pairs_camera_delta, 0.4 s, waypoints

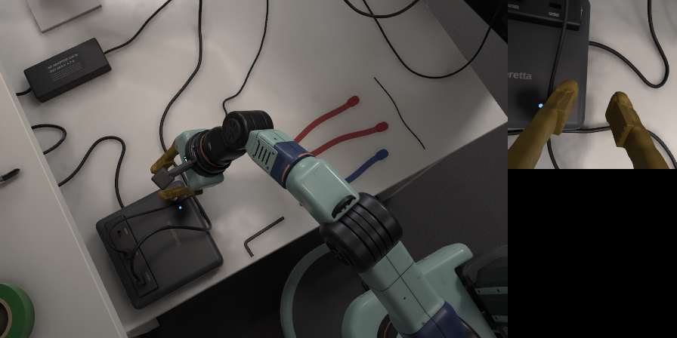R -146 18 827, -62 32 72, -32 -94 13, 29. Camera 895, 1 -26 -97

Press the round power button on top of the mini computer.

position x=+21 y=-10 z=-38 grip=+31
